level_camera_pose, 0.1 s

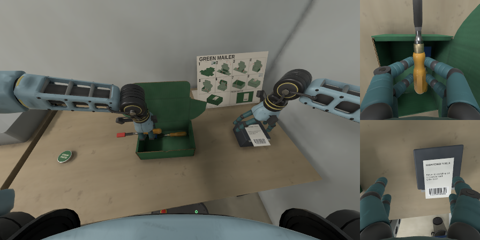R 310 424 297, 0 100 7, 100 0 0, 112, tips 19 -66 131, 19 66 131, -19 66 131, -19 -66 131. L -134 446 283, -2 99 17, -8 -17 98, 12, tips 19 13 130, 19 -16 131, -19 -17 131, -19 16 131. Base. Head 0 52. Camera 565, 0 79 61, 100 0 0
R578606324500600507600500500112t500500500i500500500m500500500r500500500 L466612321498599517492483598012t500500500i500500500m500500500r500500500 B500500500 E500500

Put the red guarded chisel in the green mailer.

Ri500500499m500499499r500501499 L485612321498597523493477597000t500480490i500531481m500535479r500466480
